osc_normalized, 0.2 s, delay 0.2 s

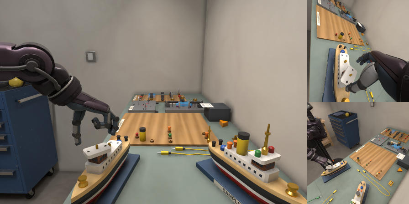R 217 -552 172, 2 0 -100, 97 -25 2, 68, tips 13 -1 104, 20 80 106, 5 80 105, -8 34 56, -18 33 50. Base. Camera -14 -900 357, 77 58 -26, 60 -80 -1

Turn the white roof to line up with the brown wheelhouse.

[-0.002, -0.002, -0.071, 0.000, 0.000, 0.000, -0.70, 0.000, 0.000, 0.000, 0.000, 0.000, 0.000, 0.000, 0.000, 0.000, 0.000, 0.000, 0.000, 0.000, 0.000, 0.000, 0.000, 0.000, 0.000]
